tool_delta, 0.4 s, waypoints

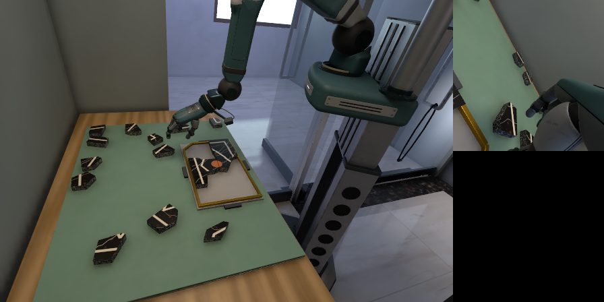R -119 433 706, -31 93 18, -86 -20 -46, 36, tips 15 12 125, 15 82 126, 6 43 74. Base. Camera 515, 6 56 83, 99 -11 0

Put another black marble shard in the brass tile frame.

R434546549504469467501t500500500i500500500m500500500 B500500500
